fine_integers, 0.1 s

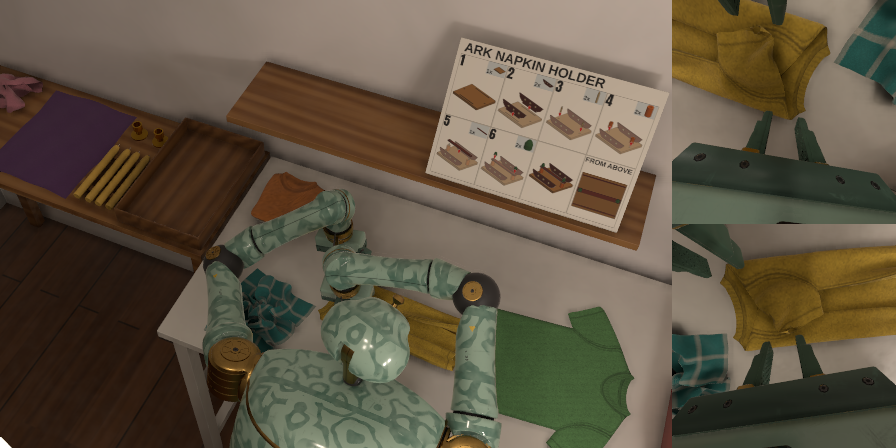R 455 113 70, 16 -7 -99, 10 -99 8, 33. L 564 174 61, -5 -17 -98, -7 98 -17, 33. Base. Camera -483 -244 1648, 57 24 -78, 40 -92 1
45539,11329,7039,30542,1619,2353,3274,56432,17372,6120,1029,-30764,2595,3278,0,0,0

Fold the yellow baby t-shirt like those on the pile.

45504,13076,6712,30554,275,2651,3465,56483,17319,5736,282,-30760,2787,3678,7,-2,0
